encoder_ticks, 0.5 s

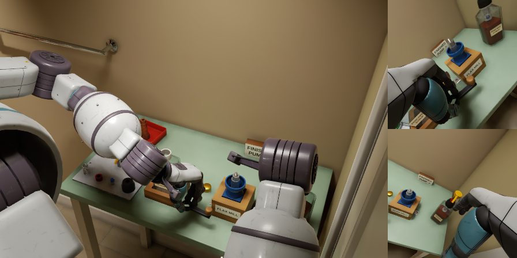R joints 5 48 29 131 53 -91 14, 485 -479 256, 0 0 -100, 100 0 0, 119, tips 21 -14 152, 30 130 154, 6 130 155. L joints 81 11 -101 113 27 -91 99, 490 -204 74, 0 0 -100, -99 14 0, 19, tips 21 -39 152, 34 -80 155, 8 -79 154. Torso joints 540. Camera -101 -635 918, 65 44 -62, 57 -82 0
2099,2598,2376,3536,2655,1014,2209,119,21,-14,152,30,130,154,6,130,155,2967,2168,903,3335,2360,1011,3171,19,21,-39,152,34,-80,155,8,-79,154,540

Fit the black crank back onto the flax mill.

2099,2598,2376,3535,2655,1014,2209,119,21,-14,152,30,130,154,6,130,155,3028,2138,1001,3353,2466,897,3183,4,24,-61,145,32,-67,151,9,-68,150,540
